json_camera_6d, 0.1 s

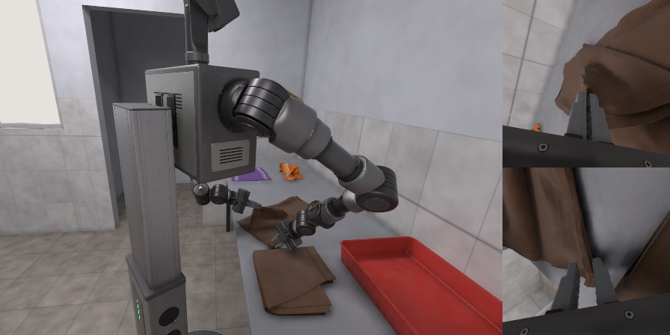R 106 322 1023, -46 57 69, 47 81 -35, 19. L 35 190 1179, 88 31 36, -34 94 2, 3. Base. Camera 638, 4 -95 -30
{"right": {"position": [0.106, 0.322, 1.023], "rotation": [0.753, -0.165, 0.637, 0.475, 0.807, -0.352], "gripper": 0.019}, "left": {"position": [0.035, 0.190, 1.179], "rotation": [0.328, 0.142, -0.934, -0.343, 0.939, 0.022], "gripper": 0.003}, "base": [0.000, 0.000, 0.000]}

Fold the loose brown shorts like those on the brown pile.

{"right": {"position": [0.112, 0.314, 1.014], "rotation": [0.753, -0.168, 0.636, 0.478, 0.805, -0.353], "gripper": 0.019}, "left": {"position": [0.035, 0.190, 1.179], "rotation": [0.328, 0.142, -0.934, -0.343, 0.939, 0.022], "gripper": 0.002}, "base": [0.000, 0.000, 0.000]}
